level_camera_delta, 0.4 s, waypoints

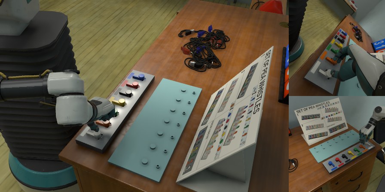R -143 635 590, 5 99 13, 33 -14 93, 29, tips 14 25 124, 24 68 125, 7 69 126, -10 40 65, -22 40 58. Camera 701, 0 66 75, 100 0 0

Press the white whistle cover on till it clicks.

R499506501500500500501t500501500i500499500m500500500r500500501l500499501
